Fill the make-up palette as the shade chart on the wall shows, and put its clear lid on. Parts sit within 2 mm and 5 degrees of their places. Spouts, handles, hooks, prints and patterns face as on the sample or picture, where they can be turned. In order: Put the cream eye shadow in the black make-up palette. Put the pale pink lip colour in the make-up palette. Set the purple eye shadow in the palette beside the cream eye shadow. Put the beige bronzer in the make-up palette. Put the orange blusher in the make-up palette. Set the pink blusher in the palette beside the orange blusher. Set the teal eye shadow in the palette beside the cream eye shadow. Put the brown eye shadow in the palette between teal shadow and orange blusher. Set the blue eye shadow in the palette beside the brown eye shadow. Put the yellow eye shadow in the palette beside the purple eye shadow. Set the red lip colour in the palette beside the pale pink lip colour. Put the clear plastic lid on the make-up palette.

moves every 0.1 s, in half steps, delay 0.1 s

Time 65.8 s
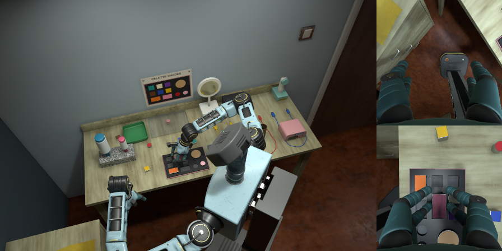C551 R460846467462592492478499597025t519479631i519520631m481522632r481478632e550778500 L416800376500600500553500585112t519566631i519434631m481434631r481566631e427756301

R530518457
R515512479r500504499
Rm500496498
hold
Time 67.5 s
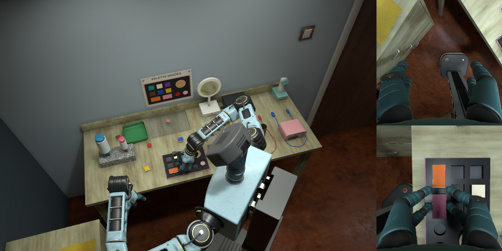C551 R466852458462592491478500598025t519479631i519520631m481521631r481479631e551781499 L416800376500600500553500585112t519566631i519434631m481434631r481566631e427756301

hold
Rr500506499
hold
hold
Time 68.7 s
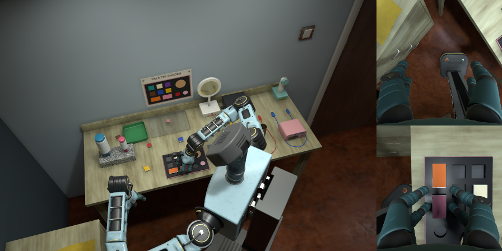C551 R466854458462592491478500598038t519473631i519527631m481526631r481474631e551781499 L416800376500600500553500585112t519566631i519434631m481434631r481566631e427756301

R503472502
R505462512e510476506
R510460527500496500500
R518464552499492502500
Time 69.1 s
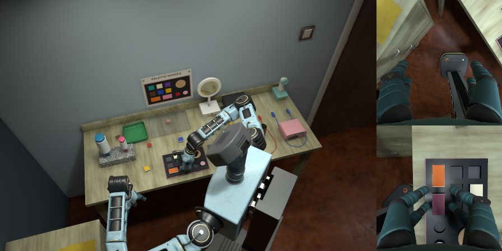C551 R466850459462592492478500598038t519473631i519527631m481527631r481473632e552780499 L416800376500600500553500585112t519566631i519434631m481434631r481566631e427756301

R526474578500488500500
R532482600500484500500
R536490613500482500500
R538494622500480500500
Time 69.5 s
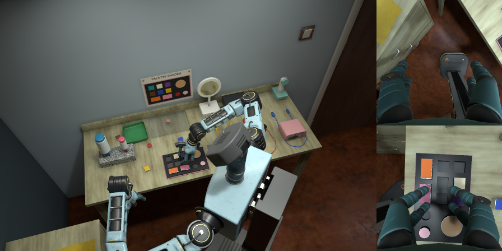C551 R470846471463592489472500596038t519473631i519527631m481527631r481473632e559775500 L416800376500600500553500585112t519566631i519434631m481434631r481566631e427756301

R539498624499480502500
R540500625502478501500
R539504620502480501500
R535510606502482501500
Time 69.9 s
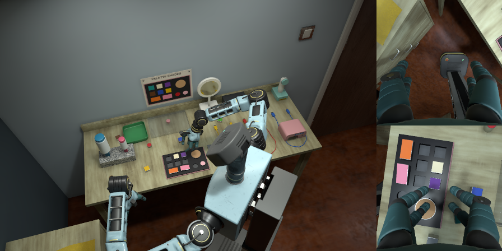C551 R476846490464592485462501592038t519473631i519527631m481527631r481473632e568771499 L416800376500600500553500585112t519566631i519434631m481434631r481566631e427756301

R529518586502486501500
R520520558500490500500
R512518535
hold
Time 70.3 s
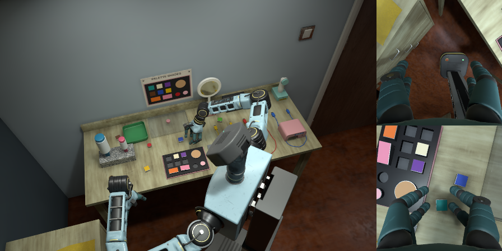C551 R480848503465592482455500589038t519473631i519527631m481527631r481473632e570771498 L416800376500600500553500585112t519566631i519434631m481434631r481566631e427756301

R503506506
hold
hold
hold
R502512497502498501500
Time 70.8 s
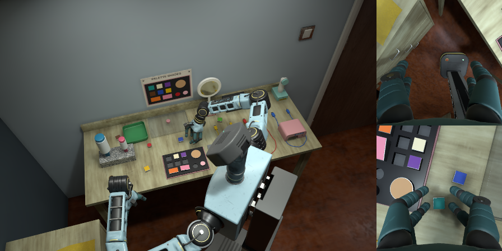C551 R480850504465592482454500589038t519473631i519527631m481527631r481473632e569771498 L416800376500600500553500585112t519566631i519434631m481434631r481566631e427756301

R502526497502496501500
R502536497
R501536498
R501526498
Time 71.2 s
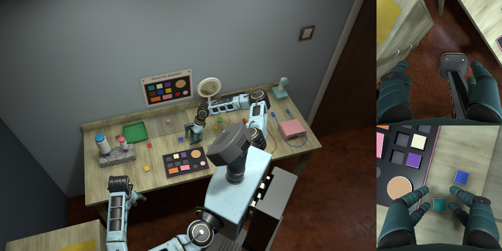C551 R480853504465592482453500588038t519473631i519527631m481527631r481473632e569772498 L416800376500600500553500585112t519566631i519434631m481434631r481566631e427756301

hold
hold
hold
hold
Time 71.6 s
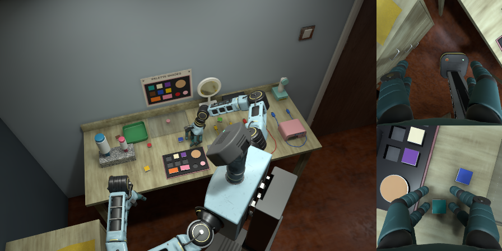C551 R480856504465592482453500588038t519473631i519527631m481527631r481473632e568773498 L416800376500600500553500585112t519566631i519434631m481434631r481566631e427756301

Rt500506500i500495500m500495500r500506500
hold
Ri500495500m500495500
Rt500503499i500496499m500496499r500505499
R501496498t500501500i500498500m500498500r500501500
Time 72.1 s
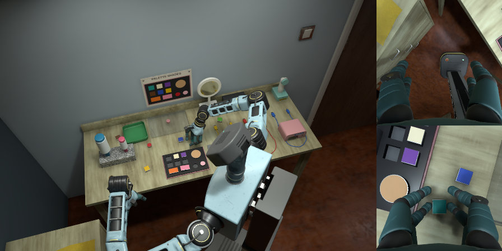C551 R480856504465592482453500588028t519478631i519523631m481523631r481478632e568773498 L416800376500600500553500585112t519566631i519434631m481434631r481566631e427756301

R501482498r500501499
R499466497
R493452492501502498500m500498500r500502499
R482448483500504500500
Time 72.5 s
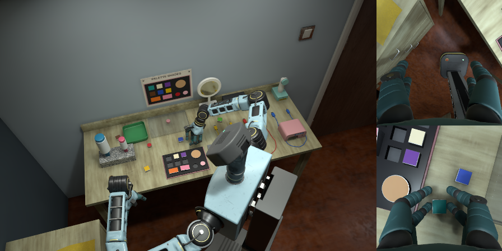C551 R480854504465592482453500588025t519479631i519521631m481522631r481478631e568773498 L416800376500600500553500585112t519566631i519434631m481434631r481566631e427756301

R461454468500508500500e480490507
R438464452500512500500m500497500
R419476437500516500500
R406486427500520500500m500497499r500503500
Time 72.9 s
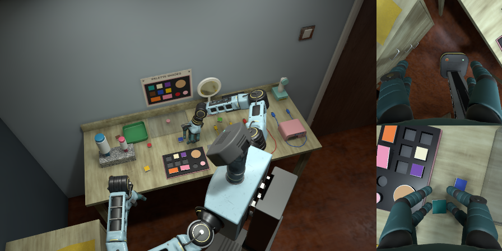C551 R476847500465592483456500590025t519479631i519521631m481522632r481478631e567771499 L416800376500600500553500585112t519566631i519434631m481434631r481566631e427756301

R402494422500522500500
R400496421500522500500
R400498421500522500500
R402500422500520500500m500497499
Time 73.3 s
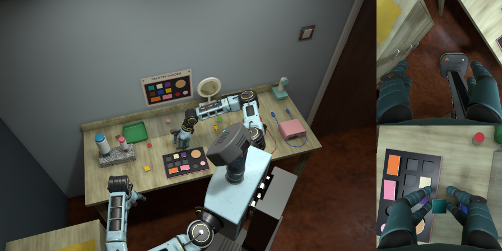C551 R461846489464592487466500594025t519479631i519521631m481522631r481478632e554774500 L416800376500600500553500585112t519566631i519434631m481434631r481566631e427756301

R414508429500518500500r500504499
R429514440501516503500
R451518457
R470516476501508503500
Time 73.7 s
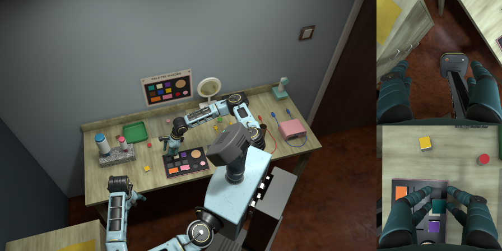C551 R447847479463593490475500597025t519479631i519521631m481521631r481478632e540778499 L415800376500600500553500585112t519566631i519434631m481434631r481566631e427756301

hold
R498506496500502500500
R501502498r500504498
hold
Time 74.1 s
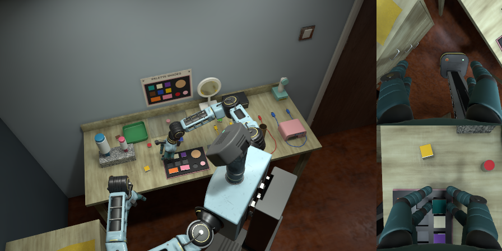C551 R443849476462592492478500598025t519479631i519521631m481522631r481478631e536780498 L416800376500600500553500585112t519566631i519434631m481434631r481566631e427756301

Rm500496499r500504498
Rr500504499
R503500499
R503506499500502500500
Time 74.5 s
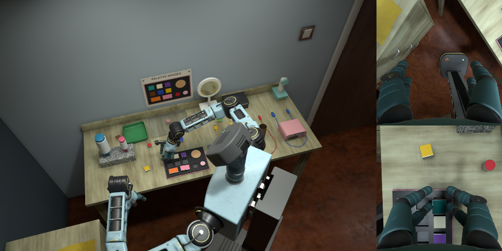C551 R443849476462592492478500598025t519479631i519521631m481522631r481479631e536780498 L416800376500600500553500585112t519566631i519434631m481434631r481566631e427756301

R502514501
R500518500
R500520500500502500500
R501516498m500495499r500505500e492500498
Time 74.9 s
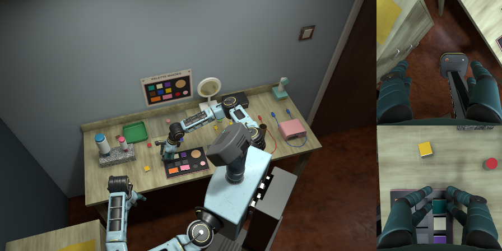C551 R443851476463592492479500598025t519479631i519521631m481522631r481479631e535780498 L416800376500600500553500585112t519566631i519434631m481434631r481566631e427756301

R503512499
R503508499
hold
hold
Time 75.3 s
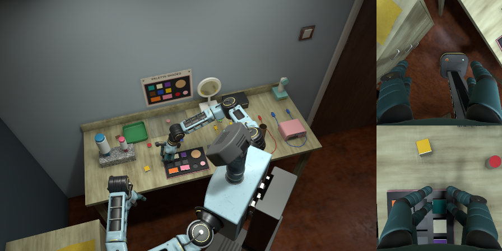C551 R443853476463592492480500598025t519479631i519521631m481522631r481479632e535780497 L416800376500600500553500585112t519566631i519434631m481434631r481566631e427756301

hold
Rr500505498
hold
hold
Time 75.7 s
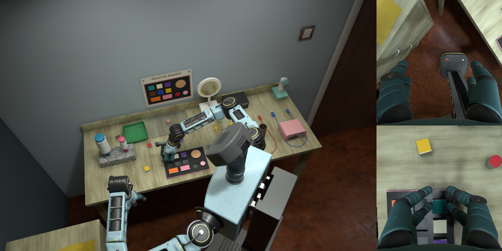C551 R443854476463592492480500598025t519479631i519521631m481522631r481479631e535781497 L416800376500600500553500585112t519566631i519434631m481434631r481566631e427756301

Rt500494500i500505500m500500499r500499499
Ri500506500m500502499r500497499
Rm500503499r500496499
Rm500503499r500496499
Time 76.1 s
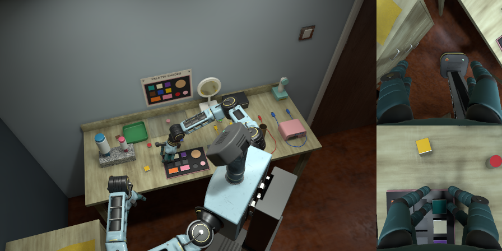C551 R443854476463592492480500598034t519474631i519525631m481523631r481477631e535781497 L416800376500600500553500585112t519566631i519434631m481434631r481566631e427756301

Rm500503500r500497500
Rm500503501r500498501
R500494500
R502478501
R503458499
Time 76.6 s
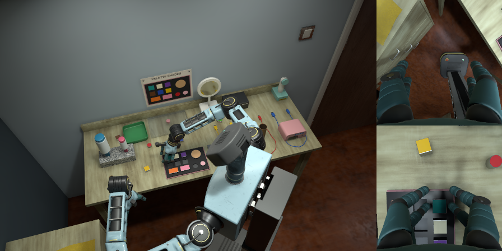C551 R443854476463592492480500598037t519473631i519527631m481527631r481473631e535781497 L416800376500600500553500585112t519566631i519434631m481434631r481566631e427756301

R517442494
R538436487500498500500
R571442474500494500500
R602456464500492500500
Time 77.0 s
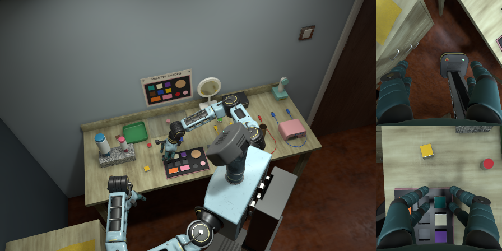C551 R444847475462592492480500598037t519473631i519527631m481527631r481473631e537778499 L415800376500600500553500585112t519566631i519434631m481434631r481566631e427756301

R616472459500492500500
R612486459500492500500
R585494469
R553498480
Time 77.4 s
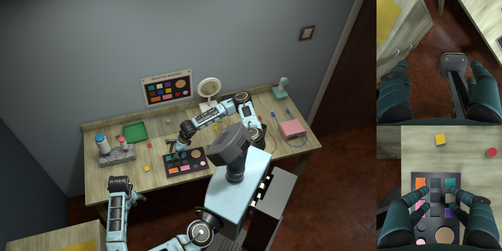C551 R460841470462592491476499597037t519473631i519527631m481527631r481473631e551775500 L416800376500600500553500585112t519566631i519434631m481434631r481566631e427756301

R527500490
hold
hold
hold
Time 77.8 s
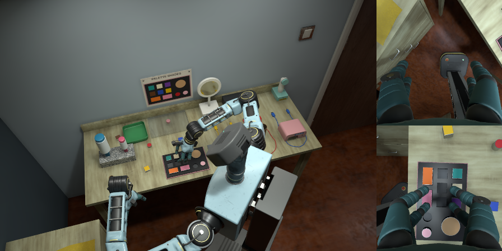C551 R466841467462592491475499597037t519473631i519527631m481527631r481473631e556774500 L416800376500600500553500585112t519566631i519434631m481434631r481566631e427756301

hold
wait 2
B505501500
B514502500
B524503500
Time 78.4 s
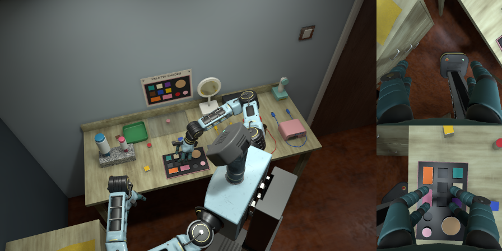C551 R466841467462592491475500597037t519473631i519527631m481527631r481473631e556774500 L415800376500600500553500585112t519566631i519434631m481434631r481566631e426756301

B533504500
B541505499
B548506499
B553506499
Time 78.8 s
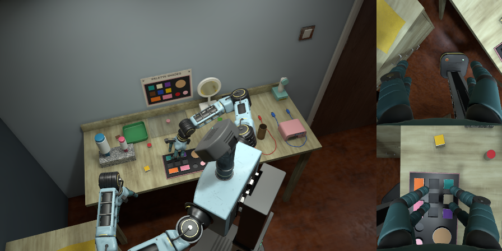C551 R454841473462592491475500597037t519473631i519527631m481527631r481473631e544774506 L404800382500600500553500585112t519566631i519434631m481434631r481566631e414756307

B557507500
B558507499
B557507499
B555507499
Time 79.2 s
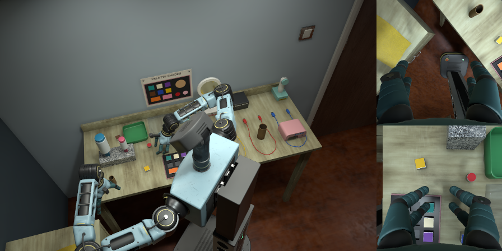C551 R433841483463592491475500597037t519473631i519527631m481527631r481473631e524774516 L382800392500600500553500585112t519566631i519434631m481434631r481566631e393756317

B551506500
B545506500
B537505499
B528504499
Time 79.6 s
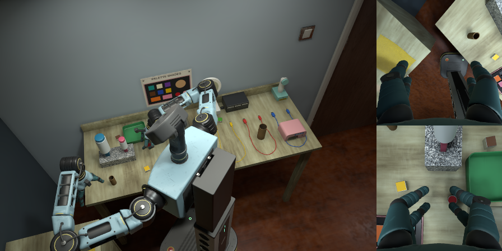C551 R414841492463592491475500597037t519473631i519527631m481527631r481473631e505774525 L363800402500600500553500585112t519566631i519434631m481434631r481566631e374756326

B519502500
hold
hold
hold
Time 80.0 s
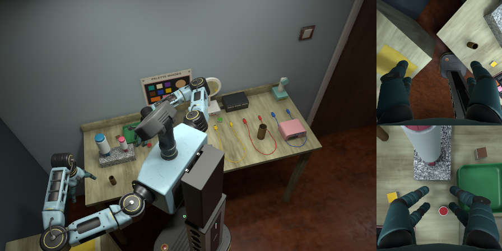C551 R406841496463592491475500597037t519473631i519527631m481527631r481473631e497774529 L355800405500600500553500585112t519566631i519434631m481434631r481566631e366756330

hold
hold
hold
hold
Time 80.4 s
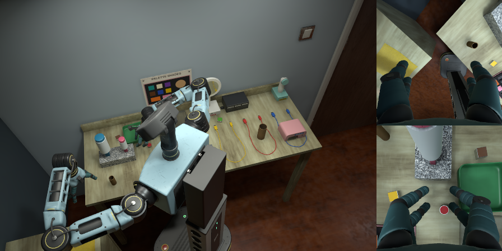C551 R407841496462592491475500597037t519473631i519527631m481527631r481473631e497774528 L356800405500600500553500585112t519566631i519434631m481434631r481566631e366756330

hold
hold
R493498512500498500500
R481500528500496500500
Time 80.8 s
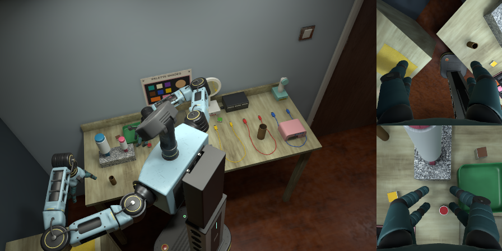C551 R406841496462592491475500597037t519473631i519527631m481527631r481473631e497774528 L355800405500600500553500585112t519566631i519434631m481434631r481566631e366756330

R456500555500494500500
R431500578500490500500
R407498589499488502500
R386498589499484502500
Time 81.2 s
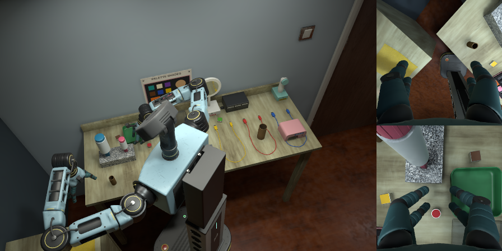C551 R401841502463592489472500596037t519473631i519527631m481527631r481473631e494774529 L355800405500600500553500585112t519566631i519434631m481434631r481566631e366756330

R371498575501484503500
R360502557501484503500e365514474
R359516536501486503500
R367532518502486501500
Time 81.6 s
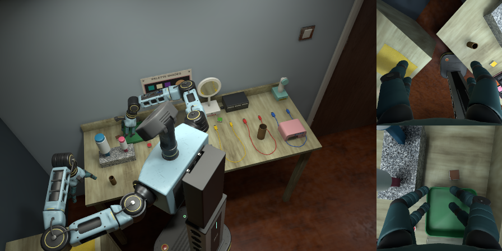C551 R383841515464592485464501593037t519473631i519527631m481527631r481473631e478777527 L355800405500600500553500585112t519566631i519434631m481434631r481566631e366756330

R400542504
R438544499
R471534497502498504500
hold
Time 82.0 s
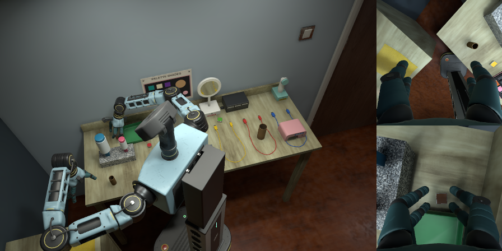C551 R365847517466592483458501591037t519473631i519527631m481527631r481473631e460780520 L355800405500600500553500585112t519566631i519434631m481434631r481566631e366755330

R498508499
hold
hold
hold
